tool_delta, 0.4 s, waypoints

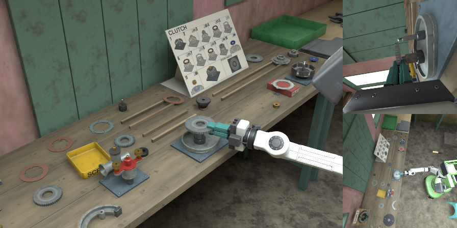R 123 720 1064, -89 1 46, 0 100 -1, 8. Base. Camera 1625, -1 53 85, 100 2 0

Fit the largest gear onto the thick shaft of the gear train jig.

R498525501501500500492 B500500500
